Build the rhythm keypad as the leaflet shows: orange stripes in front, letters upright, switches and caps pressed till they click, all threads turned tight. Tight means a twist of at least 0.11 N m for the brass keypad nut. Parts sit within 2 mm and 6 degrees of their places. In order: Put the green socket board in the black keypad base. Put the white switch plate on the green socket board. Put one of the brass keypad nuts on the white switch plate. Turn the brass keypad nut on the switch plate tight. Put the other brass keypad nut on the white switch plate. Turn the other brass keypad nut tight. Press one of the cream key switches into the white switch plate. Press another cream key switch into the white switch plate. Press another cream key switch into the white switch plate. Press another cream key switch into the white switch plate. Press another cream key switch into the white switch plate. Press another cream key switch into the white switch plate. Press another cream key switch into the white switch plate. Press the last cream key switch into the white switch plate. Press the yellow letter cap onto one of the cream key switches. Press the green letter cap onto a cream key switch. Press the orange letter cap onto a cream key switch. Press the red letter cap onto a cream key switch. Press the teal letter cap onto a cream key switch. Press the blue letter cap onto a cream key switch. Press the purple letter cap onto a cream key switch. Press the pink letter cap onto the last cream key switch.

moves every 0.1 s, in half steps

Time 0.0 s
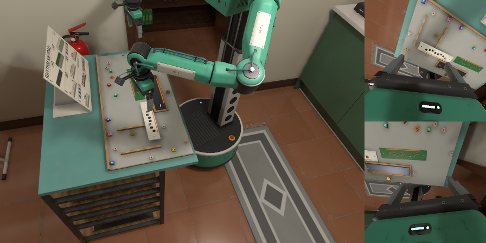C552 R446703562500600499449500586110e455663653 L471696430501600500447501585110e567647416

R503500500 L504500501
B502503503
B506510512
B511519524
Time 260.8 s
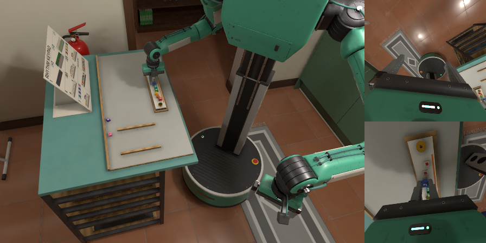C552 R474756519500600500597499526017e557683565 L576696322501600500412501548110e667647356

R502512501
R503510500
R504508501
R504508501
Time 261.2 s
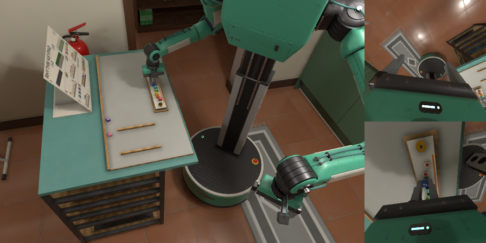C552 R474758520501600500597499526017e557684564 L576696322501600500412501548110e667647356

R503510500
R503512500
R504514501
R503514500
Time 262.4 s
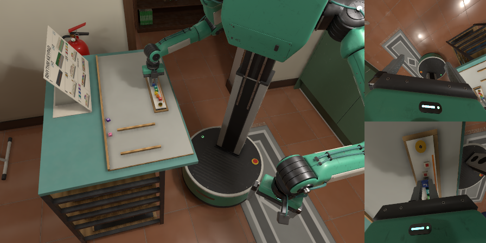C552 R474759520500600501597499526018e557684564 L576695322501600500412501548110e667647356

R503502500499500502508
R504502501500500500500
R503500502
R500488500500498500500e466508502
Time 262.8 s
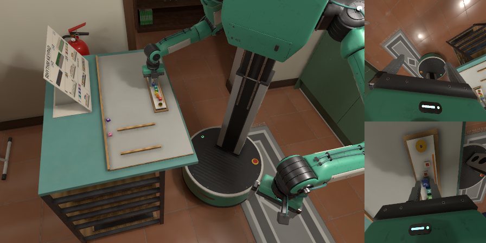C552 R473758519500600501597500526025e557684564 L576696322501600500412501548110e667647356

R496474495500494500500
R481468473500482500500
R462472451500470500506
R447484437500460500500
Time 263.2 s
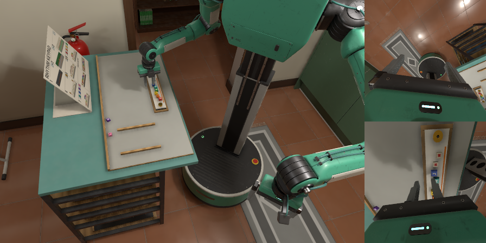C552 R467752511500600501591500542031e549685566 L576696322501600500412501548110e667647356

R441496432500454500500
R439502431500454500500e366520471
R441500429500454500500
R442498431500454500500
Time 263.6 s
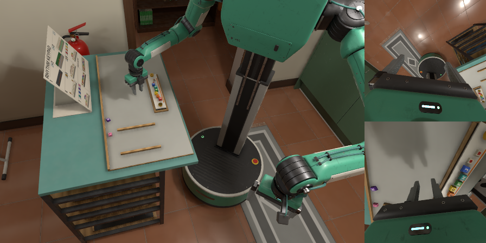C552 R452752496500600501570499571031e525688562 L576695322501600500412501548110e667647356

R442500431498454499500
R441500429498454499500
R441500429499454502500
R441500429499454502500
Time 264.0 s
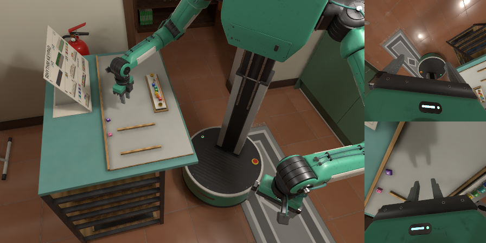C552 R438752479500600501540499591031e504688553 L576696322501600500412501548110e667647356

R441498429500454500500
R441498432500454500500
R443502434497456500500
R449516441497462500500
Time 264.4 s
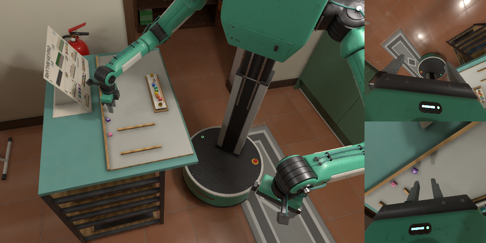C552 R426752466501600500511499599031e486686540 L576696322501600500412501548110e667647356

R459530451500468500500
R479534471500480500500
R496530489
R503520500
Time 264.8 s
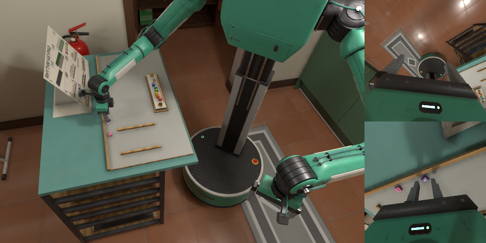C552 R420760458501600501494500600031e480686531 L576696322501600500412501548110e667647356

R503504502499500502500
R503500502
hold
hold
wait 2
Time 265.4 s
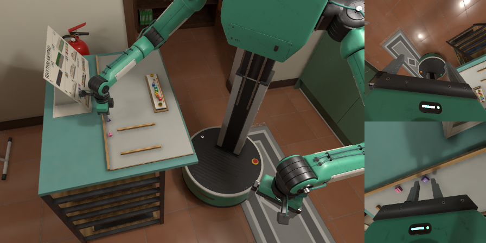C552 R419760458501600500494500600031e481686531 L576696322501600500412501548110e667647356

hold
hold
hold
R503498502
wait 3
R505512504
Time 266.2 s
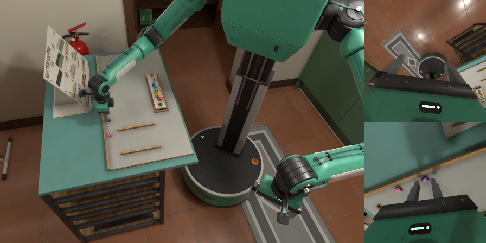C552 R419760459501600500494500600031e481686531 L576696322501600500412501548110e667647356

R506526502
R504528501499500502500
R504522501499500502497
R504512501
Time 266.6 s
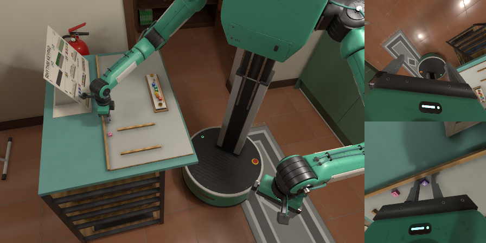C552 R420765459500600500495500600028e482687530 L576696322501600500412501548110e667647356

R504504501500500500497
hold
R503500502500500500497
hold
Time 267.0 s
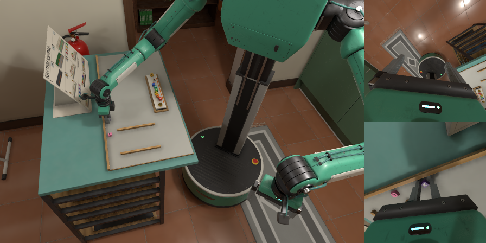C552 R420766459501600500494500600024e482687529 L576696322501600500412501548110e667647356

R503496502
R504486501
R509478504
R529478517
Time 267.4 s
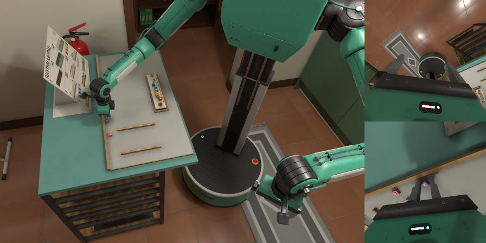C552 R420763459501600500494500600024e482687531 L576696322501600500412501548110e667647356

R549486532
R550500533
R541516526
R523522513
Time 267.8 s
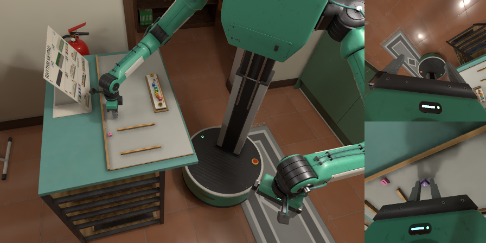C552 R430763465500600500494500600024e487687540 L576695322501600500412501548110e667647356

R508520503500500500510
R503512500
hold
hold
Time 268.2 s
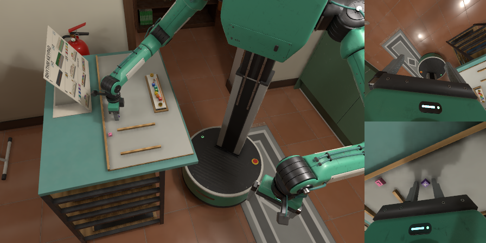C552 R430766465501600500494500600034e488688539 L576696322501600500412501548110e667647356

R505498504
R503486502
R502476501502506501497
R502478501500528500500e491504476
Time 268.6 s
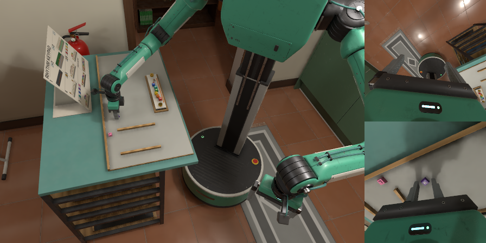C552 R430763465500600500496500600031e488687540 L576696322501600500412501548110e667647356

R503486502500554500497
R504492501500570500500
R506494499500576500497
R504494501500574500500
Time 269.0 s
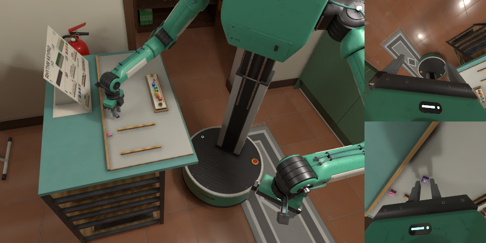C552 R430760465501600500544500590025e494692537 L576696322501600500412501548110e667647356

R504496501500566500500
R503498500500548500500
R502498501502530501500
R503498502502514501500
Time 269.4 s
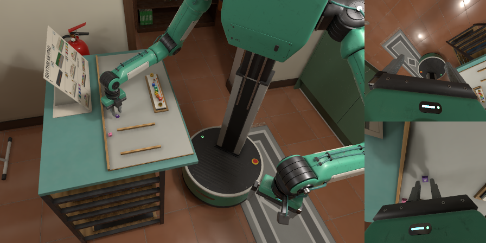C552 R430760465501600500575499566025e500696532 L576696322501600500412501548110e667647356

R504500501
hold
hold
hold
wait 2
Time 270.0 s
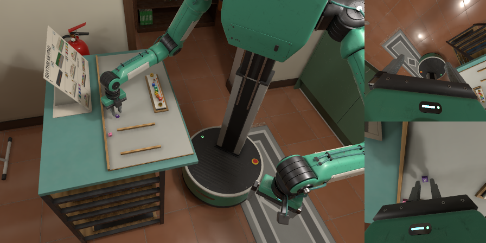C552 R430760465501600500576499565025e500696532 L576696322501600500412501548110e667647356

R502514501499504502500
R502526501499510502500
R504530501500508500500
R503524502500504500497
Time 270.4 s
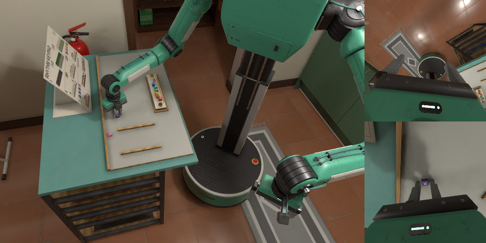C552 R430765466501600500579499561025e501697530 L576696322501600500412501548110e667647356

R502514501
R503504500500500500497
hold
R504500501499500502497
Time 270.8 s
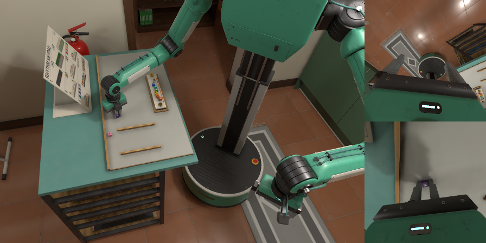C552 R430766465501600500579499561019e502697529 L576696322501600500412501548110e667647356

hold
R503500502500500500497
hold
R503496500
R503482500
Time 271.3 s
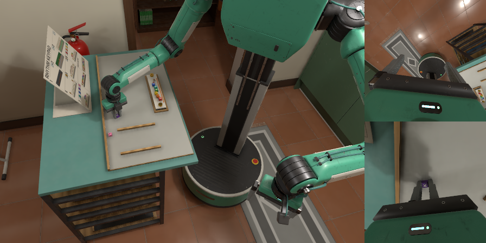C552 R430766466501600500579500561018e502697530 L576696322501600500412501548110e667647356

R505464504
R517440521500504500500e486492512
R533428543500508500500
R552452567500512500500
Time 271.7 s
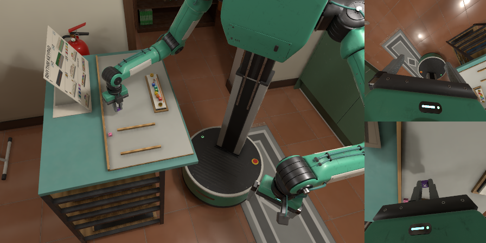C552 R433754470500600500581500558018e504696537 L576696322501600500412501548110e667647356

R566484588501516498500
R573498596501518498500
R573502596500518500500e566488555
R573504596500518500500e567482554
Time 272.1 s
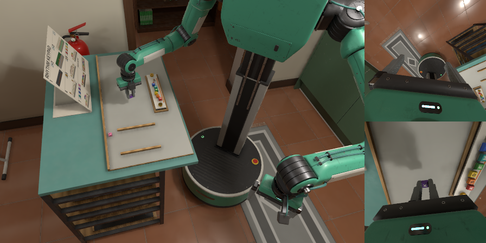C552 R446751487500600500587500549018e522693553 L576695322501600500412501548110e667647356

R572502597500518500500e568478547
R572502597500518500500e571476542
R573504596500518500500e570474536
R570506593500518500500e565472530
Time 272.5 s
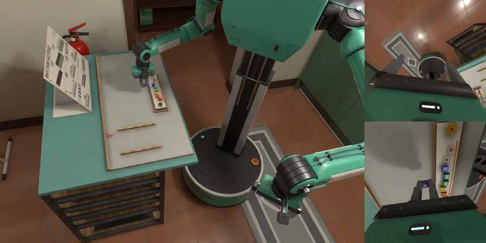C552 R464751512500600499594500534018e544686565 L576696322501600500412501548110e667647356

R563508583502516501500e554474521
R545516560502512501500
R526522532500506500500
R512518511
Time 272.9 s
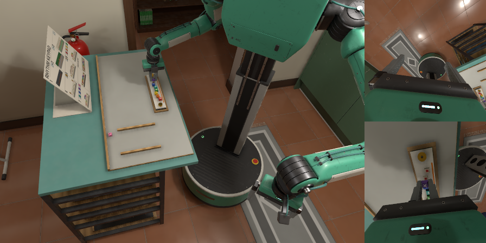C552 R473754525499600500597501526018e558680569 L576695322501600500412501548110e667647356

hold
hold
hold
hold
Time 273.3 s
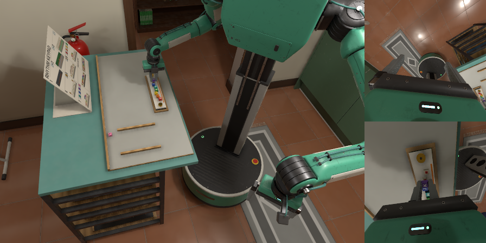C552 R473755525500600500597500526018e558680569 L576696322501600500412501548110e667647356

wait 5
R503502500
hold
hold
hold
R503504502499500504490
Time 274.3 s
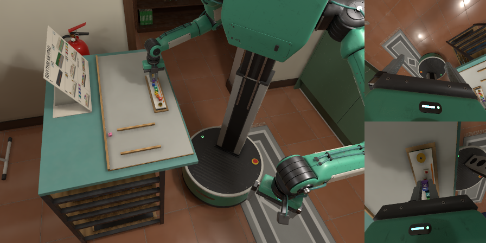C552 R473755525500600500597500526018e558680569 L576696322501600500412501548110e667647356

R502508501499500512500
R502510501496500515500
R504508501497500513500
R503510502
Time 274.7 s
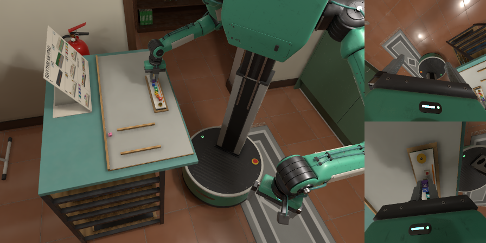C552 R473757525491600499596509526017e563679568 L576696322501600500412501548110e667647356

R502512501
R503510500499500502500
R503508500
R503508500
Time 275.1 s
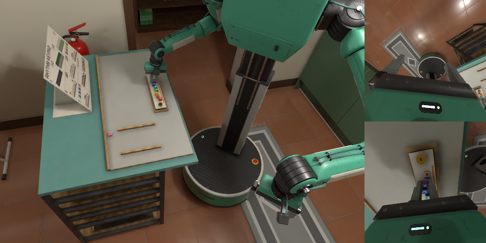C552 R473759526489599498596511526017e563679567 L576696322501600500412501548110e667647356

R503510500
R503514500
R503516500
hold
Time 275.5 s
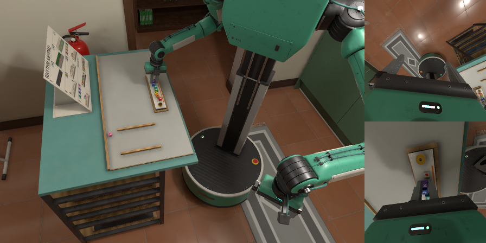C552 R473759526489599499596511526017e563680567 L576696322501600500412500548110e667647356

hold
R503510500
R503506500
R503502500
R503500500
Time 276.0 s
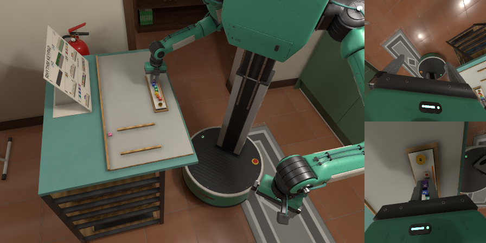C552 R473759526490599499596510526017e563680567 L576696322501600500412501548110e667647356

hold
hold
R503500500500500500511
R503502500
hold
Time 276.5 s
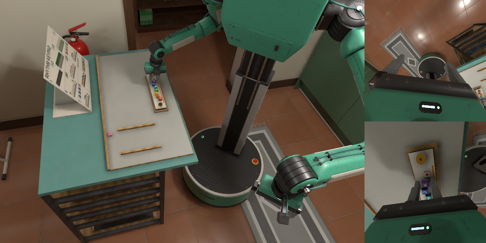C552 R473759525490599499596510526028e563680567 L576695322501600500412501548110e667647356

R503498500
R501484498
R499470492500494500500
R485468463500480500500e432516506
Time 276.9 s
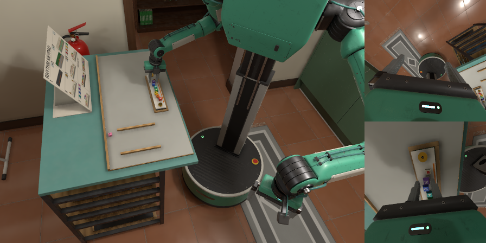C552 R473755524490599499596510527028e562679568 L576695322501600500412501548110e667647356

R470474434503466500496e399528501
R459486418506458499500e377536487
R456496413505454496500
R457500412505452496500
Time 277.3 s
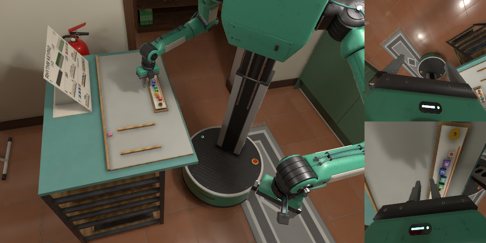C552 R463752507492600499583508555024e543684568 L576695322501600500412501548110e667647356

R458500410504452498500
R457500412504452498500
R455500410502452497500
R456500409502452497500e374514434
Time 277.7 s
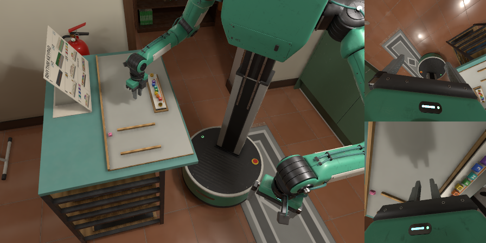C552 R453752487494600499557504582024e519688560 L576695322501600500412501548110e667647356

R455500410502452497500e379508428
R455500410502452497500e388506419
R457500412501454498500
R457498412501454498500
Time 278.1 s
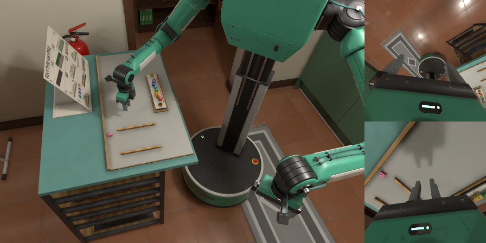C552 R442752466497600500524501597024e497689546 L576696322501600500412501548110e667647356

R456498409501452498500
R455500410500452497500
R457502412500454497500
R461512420501458498500
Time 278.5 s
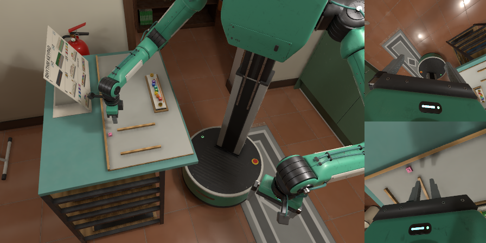C552 R432752448499600500491500600024e481688528 L576696322501600500412501548110e667647356

R468524433500464497500
R482534458498478499500
R494534485499492502500
R503520500499498502500
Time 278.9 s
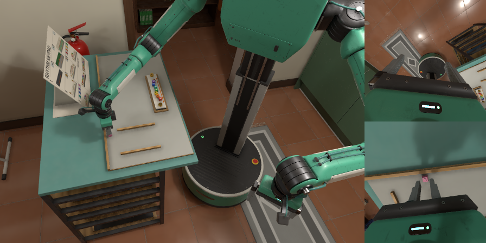C552 R426759435501600501469500595024e477687516 L576696322501600500412501548110e667647356

R506506502
hold
hold
hold
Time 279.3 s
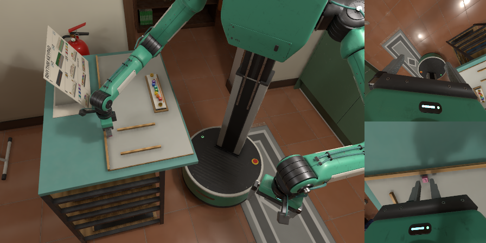C552 R426760435500600500469500595024e477687515 L576696322501600500412501548110e667647356

hold
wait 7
R503498502
hold
hold
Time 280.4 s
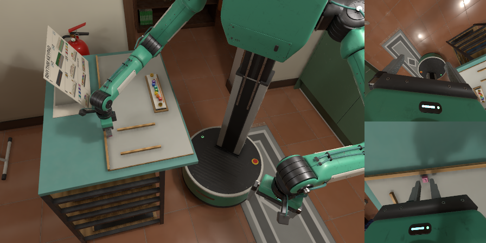C552 R426760436500600500469500595024e477687516 L576696322501600500412501548110e667647356

hold
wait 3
R503512502
R503526502
R504528501501498498500
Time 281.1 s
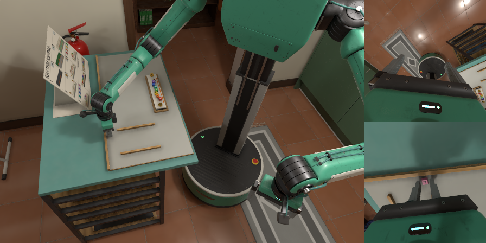C552 R426763436501600500469500595024e478688515 L576696322501600500412501548110e667647356

R503522500501498498497
R502512501
hold
R503498502499500502497
